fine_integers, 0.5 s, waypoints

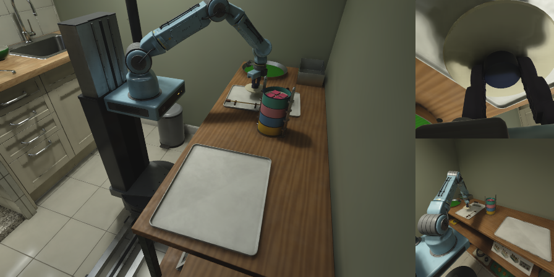R 561 356 78, 0 0 -100, -45 -89 0, 33. Camera 724 -915 659, -27 74 -61, 94 34 0
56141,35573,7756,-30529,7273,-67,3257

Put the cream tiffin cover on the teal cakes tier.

59277,27705,21940,-31359,1502,-2,0
